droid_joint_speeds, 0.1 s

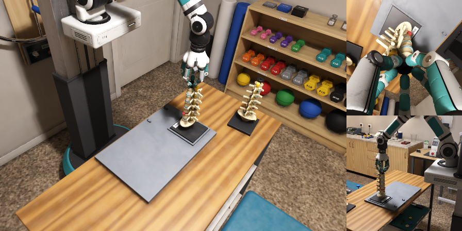R joints -3 31 106 0 43 -149, 579 30 305, 1 0 -100, -88 47 -1, 24, tips 0 -19 146, 18 -7 146, 13 16 146, -11 17 146, -19 -5 146. Torso joints 874. Base. Camera 943 -790 921, -35 65 -68, 84 54 8

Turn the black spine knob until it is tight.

[0.01, 0.01, -0.01, 0.04, 0.01, 1.91, 0.96, 0.000, 0.000, 0.000, 0.000, 0.000, 0.000, 0.000, 0.000, 0.000, 0.000, 0.000, 0.000, 0.000, 0.000, 0.000, -0.001, 0.000, 0.000, 0.00]
